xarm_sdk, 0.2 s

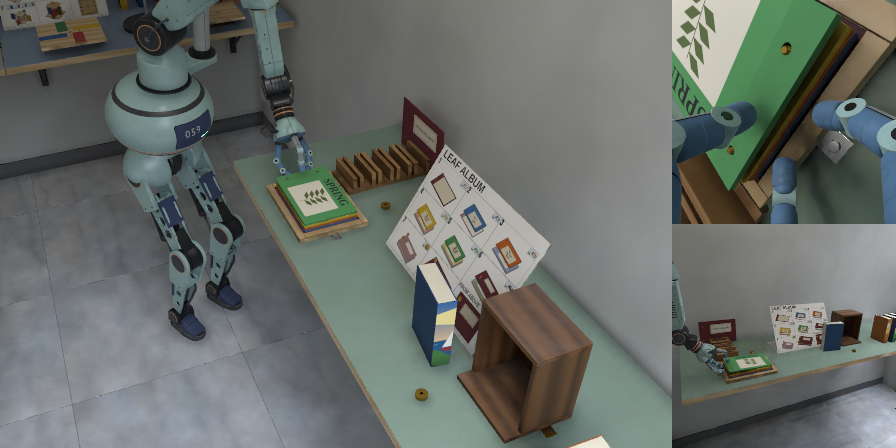R 486 12 50, 59 -33 -73, -64 37 -68, 43, tips 0 -29 146, 25 15 147, -26 15 147. Base. Camera 1644 -1313 1198, -49 63 -61, 79 61 0
arm.set_servo_cartesian([485.9, 11.8, 49.9, -137.2, 0.4, -119.6])
arm.set_gripper_position(256)
arm.move_thumb(0.0, -28.9, 146.4)
arm.move_index(25.3, 15.2, 147.0)
arm.move_middle(-25.6, 15.2, 146.9)
base.move(0.0, 0.0, 0.0)

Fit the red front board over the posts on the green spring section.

arm.set_servo_cartesian([484.2, 12.4, 45.4, -137.2, 0.4, -119.7])
arm.set_gripper_position(253)
arm.move_thumb(0.0, -29.1, 146.2)
arm.move_index(25.0, 14.8, 146.9)
arm.move_middle(-25.1, 15.6, 146.9)
base.move(0.2, -0.2, 0.0)
